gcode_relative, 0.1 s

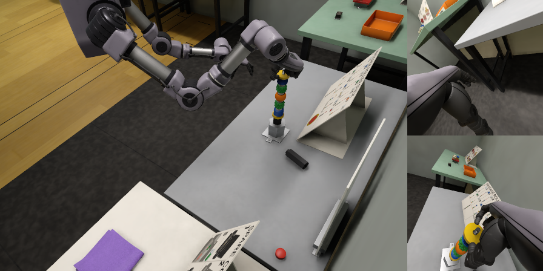R 612 -348 1021, -5 17 -98, 98 18 -2, 25, tips 15 20 109, 23 74 109, 5 44 63, -12 43 56, -28 40 51. L 612 171 668, 0 0 -100, -100 0 0, 96, tips 15 12 123, 26 -105 124, 5 -106 125, -16 -106 122, -40 -102 103. Base. Camera 194 -1187 1705, 8 68 -73, 97 -21 -8

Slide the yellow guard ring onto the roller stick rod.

T1 G91 G1 X1.7 Y-8.9 Z0.5 A0.0 B0.0 C0.0 S9.3
T1 M100 (thumb) -0.8 -2.8 0.5
T1 M100 (index) 0.0 2.4 1.3
